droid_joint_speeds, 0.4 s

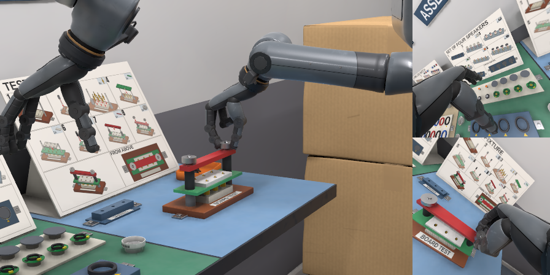R joints -17 32 14 108 28 -60 14, 447 -519 115, 1 0 -100, 95 -32 1, 19, tips 15 25 123, 25 59 124, 6 62 126, -14 42 56. L joints 83 35 -85 82 -126 63 -104, 607 -30 216, 0 0 -100, -100 1 0, 96, tips 17 13 122, 29 -106 123, 6 -107 125, -18 -107 121. Torso joints 777. Camera 181 862 419, 21 -96 -20, -98 -21 -3

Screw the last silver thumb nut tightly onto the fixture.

[0.02, -0.03, -0.01, 0.00, -0.09, -0.01, 0.09, 0.96, 0.000, 0.000, 0.000, 0.000, 0.000, 0.000, 0.000, -0.005, -0.004, 0.000, 0.000, 0.000, 0.00, 0.00, 0.00, -0.01, 0.00, 0.00, 0.00, 0.00, 0.000, 0.000, 0.000, 0.000, 0.000, 0.000, 0.000, 0.000, 0.000, 0.000, 0.000, 0.000, 0.000]
